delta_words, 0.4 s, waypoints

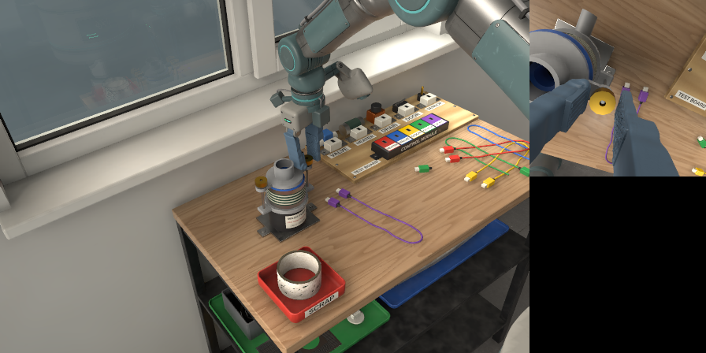R 55 634 884, 5 100 5, 72 -7 69, 31. Camera 783, -5 61 79, 100 8 0

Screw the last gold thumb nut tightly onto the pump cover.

R left 9 away 5 tipnear 2 ccw 38 tipleft 1
